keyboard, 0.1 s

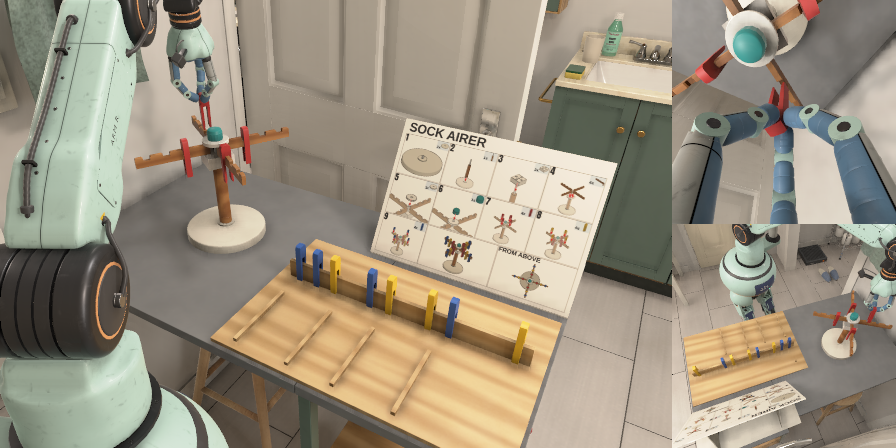R -287 405 1106, 0 99 12, -86 -6 51, 7, tips 0 -13 146, 7 4 145, -11 6 146. Base. Camera 1540, 0 55 83, 100 0 0

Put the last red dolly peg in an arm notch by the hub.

> a1 f2 q1 x7
